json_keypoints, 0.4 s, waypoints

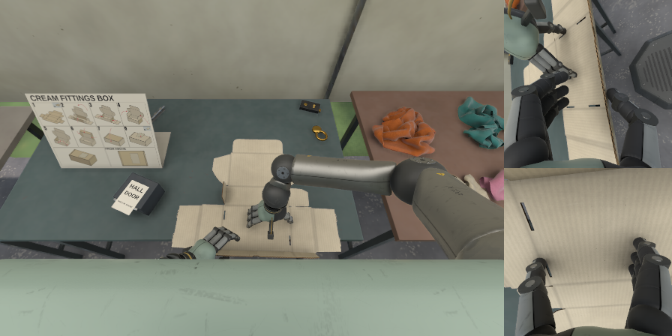R 358 -63 817, 0 1 -100, 3 100 1, 126, tips 0 -77 145, 23 75 146, 0 75 146, -23 74 146. L 251 77 882, 39 -58 -72, -76 23 -60, 59, tips 0 39 145, 23 -38 146, 0 -38 146, -23 -38 146. Base. Head 0 60. Camera 116 2 1612, 50 0 -87, 0 -100 0
{"right": {"points": [358.7, -63.6, 936.5, 355.7, -135.6, 815.9, 360.8, 10.4, 817.1], "thumb": [0.0, -76.8, 144.5], "index": [23.0, 74.5, 146.4], "middle": [0.0, 74.5, 146.1], "ring": [-23.0, 74.4, 145.9]}, "left": {"points": [203.6, 146.5, 967.5, 220.6, 86.3, 857.8, 280.9, 68.2, 905.4], "thumb": [0.0, 38.8, 145.2], "index": [23.0, -37.8, 146.2], "middle": [0.0, -37.8, 146.2], "ring": [-23.0, -37.8, 146.2]}, "base": [0.0, 0.0, 0.000], "head": [0.001, 1.048]}

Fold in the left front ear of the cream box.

{"right": {"points": [358.0, -67.3, 925.4, 354.9, -133.3, 803.6, 358.9, 4.9, 807.2], "thumb": [0.0, -60.9, 150.2], "index": [23.0, 70.6, 148.1], "middle": [0.0, 68.5, 149.1], "ring": [-23.0, 71.4, 147.7]}, "left": {"points": [213.5, 202.3, 948.1, 221.0, 135.5, 841.0, 262.6, 97.6, 896.9], "thumb": [0.0, 39.3, 145.2], "index": [23.0, -38.1, 146.2], "middle": [0.0, -38.1, 146.2], "ring": [-23.0, -38.1, 146.2]}, "base": [0.1, 0.0, 0.000]}
